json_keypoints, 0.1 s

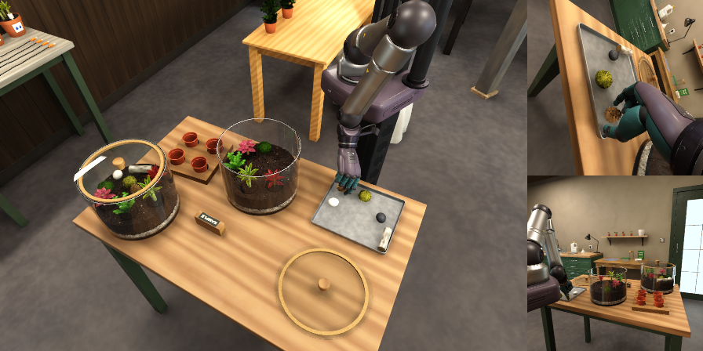R 302 218 21, 25 -10 -96, 38 93 0, 29, tips 15 16 124, 15 77 125, 6 44 74, -10 40 66, -22 40 59. Base. Camera 924 678 930, -36 -55 -75, -81 59 -4
{"arm": {"points": [271.9, 230.8, 136.7, 292.7, 195.7, 21.2, 311.3, 241.0, 21.2], "thumb": [15.0, 16.4, 124.4], "index": [15.1, 76.8, 125.4], "middle": [6.4, 43.7, 74.4], "ring": [-9.8, 40.3, 66.4], "little": [-21.7, 39.5, 59.2]}, "base": [0.0, 0.0, 0.000]}

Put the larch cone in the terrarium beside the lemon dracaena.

{"arm": {"points": [272.0, 230.9, 136.8, 294.2, 198.9, 21.4, 310.2, 237.9, 21.3], "thumb": [15.0, 21.4, 124.4], "index": [15.1, 71.8, 125.5], "middle": [6.4, 43.8, 73.8], "ring": [-9.6, 40.4, 66.1], "little": [-21.5, 39.5, 58.7]}, "base": [-0.1, -0.1, 0.000]}
